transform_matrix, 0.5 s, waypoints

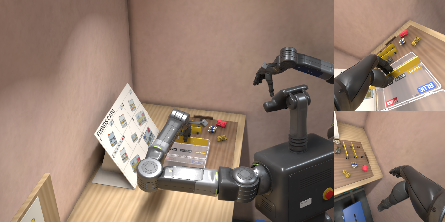R 501 -181 275, 0 0 -100, 100 0 0, 96, tips 15 -12 123, 21 106 124, 4 106 125, -13 107 122, -28 104 102. L 539 197 95, 7 -3 -100, -79 60 -8, 0, tips 15 -39 124, 24 -53 125, 6 -53 125, -10 -43 56, -22 -42 51. Camera -765 920 1221, 75 -36 -55, -44 -90 -1
right matrix: 0.000 1.000 -0.003 0.501 1.000 0.000 0.000 -0.181 0.000 -0.003 -1.000 0.275; gripper: 0.096; thumb: 0.015 -0.012 0.123; index: 0.021 0.106 0.124; middle: 0.004 0.106 0.125; ring: -0.013 0.107 0.122; little: -0.028 0.104 0.102
left matrix: -0.603 -0.794 0.073 0.539 -0.797 0.603 -0.035 0.197 -0.016 -0.079 -0.997 0.095; gripper: 0.000; thumb: 0.015 -0.039 0.124; index: 0.024 -0.053 0.125; middle: 0.006 -0.053 0.125; ring: -0.010 -0.043 0.056; little: -0.022 -0.042 0.051

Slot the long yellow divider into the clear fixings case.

right matrix: -0.002 1.000 -0.003 0.501 1.000 0.002 0.000 -0.181 0.000 -0.003 -1.000 0.275
left matrix: -0.602 -0.795 0.073 0.539 -0.798 0.602 -0.036 0.197 -0.015 -0.080 -0.997 0.065; thumb: 0.016 -0.046 0.121; index: 0.022 -0.049 0.124; middle: 0.005 -0.050 0.123; little: -0.021 -0.042 0.051
